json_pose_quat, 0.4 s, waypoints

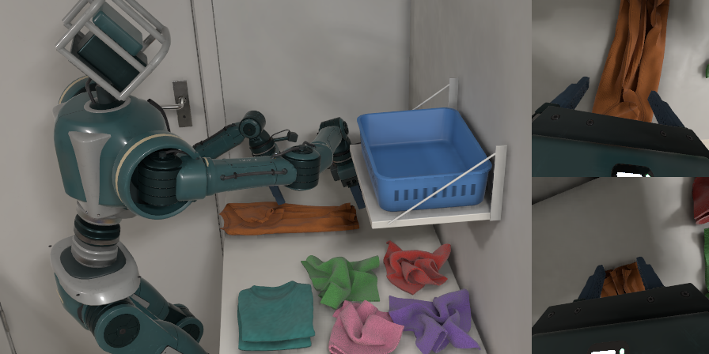R 624 -108 837, 25 -19 -95, -54 -84 3, 56. L 477 50 838, 24 -24 -94, -61 -79 5, 104. Base. Camera -361 -1506 1845, 40 78 -48, 87 -49 -8
{"right": {"position": [0.624, -0.108, 0.837], "rotation": [0.057, 0.948, -0.275, 0.147], "gripper": 0.056}, "left": {"position": [0.477, 0.050, 0.838], "rotation": [0.078, 0.935, -0.311, 0.153], "gripper": 0.104}, "base": [0.000, 0.000, 0.000]}

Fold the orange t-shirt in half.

{"right": {"position": [0.624, -0.108, 0.829]}, "left": {"position": [0.477, 0.051, 0.830], "rotation": [0.078, 0.935, -0.312, 0.153]}}
